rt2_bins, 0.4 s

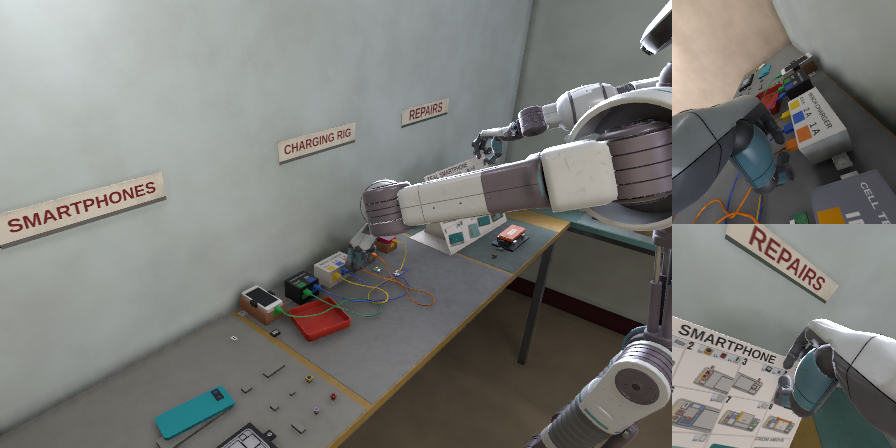R 719 -445 282, 26 0 -97, 95 -17 26, 4, tips 24 41 133, 27 76 136, 9 54 93. L 702 200 39, -2 12 -99, 26 -96 -12, 6, tips 25 -39 133, 26 -78 135, 9 -54 92. Base. Camera -236 1059 825, 70 -57 -44, -63 -78 0

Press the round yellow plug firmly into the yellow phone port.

0 128 128 128 128 128 128 246 128 128 128 128 128 128 128 128 128 124 128 128 128 128 128 246 128 126 128 128 129 128 128 128 128 128 128 128
